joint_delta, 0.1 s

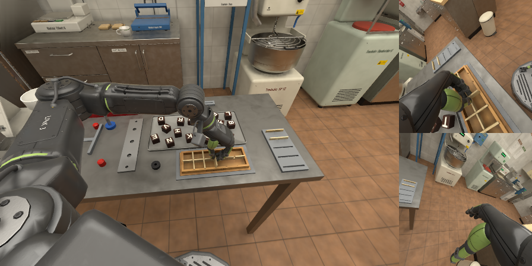R joints 144 77 -97 101 95 -99 24, 392 -413 348, 0 0 -100, 100 0 0, 96, tips 15 -12 123, 21 106 124, 4 106 125, -13 107 122, -28 104 102. L joints 83 54 -88 120 83 -61 5, 405 129 36, -8 13 -99, -48 87 15, 0, tips 15 -38 125, 24 -54 125, 6 -52 125, -10 -43 56, -22 -42 51. Torso joints 395. Base. Head 27 47. Camera 94 34 485, 61 31 -73, 45 -89 0

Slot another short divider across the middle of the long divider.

R500500500499500500499500 L478539509526482553488500t500489496i499505498m500506497r500500500l500500500 B500500500
